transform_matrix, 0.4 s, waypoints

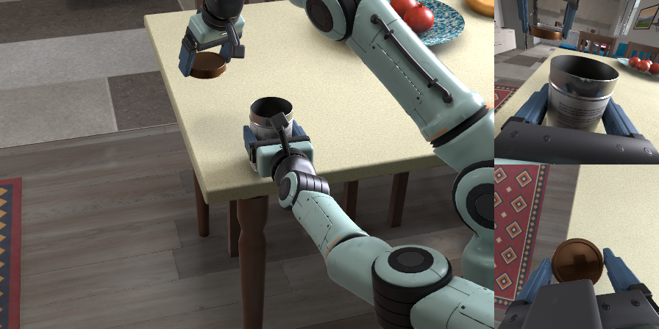R 196 -781 898, 14 -43 -89, -94 -35 1, 85. L 110 -616 820, -5 -99 -10, -100 5 0, 78. Camera 421 394 1497, -21 -79 -58, -97 26 0
right matrix: 0.315 -0.938 0.145 0.196 -0.836 -0.346 -0.426 -0.781 0.450 0.013 -0.893 0.898; gripper: 0.085
left matrix: 0.000 -0.999 -0.051 0.110 -0.100 0.050 -0.994 -0.616 0.995 0.005 -0.100 0.820; gripper: 0.078

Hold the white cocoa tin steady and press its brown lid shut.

right matrix: 0.318 -0.938 0.139 0.133 -0.809 -0.345 -0.477 -0.653 0.495 0.039 -0.868 0.910; gripper: 0.074
left matrix: 0.000 -0.999 -0.051 0.110 -0.102 0.050 -0.994 -0.616 0.995 0.005 -0.102 0.820; gripper: 0.069
